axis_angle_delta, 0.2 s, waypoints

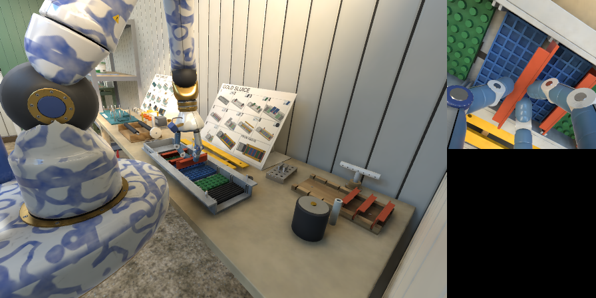R 374 134 68, 2 -12 -99, -1 99 -12, 14, tips 0 -17 147, 11 9 145, -10 9 145. Base. Camera 60 -398 348, 59 71 -38, 78 -63 4

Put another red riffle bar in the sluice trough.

position: -0.1 0.0 -0.3; rotation: 0.26 0.07 -0.96 0.1; gripper: 0.1; thumb: 0.0 0.8 -0.3; index: -0.3 -0.4 -0.2; middle: 0.2 -0.6 -0.2
base: 0.0 0.0 0.0
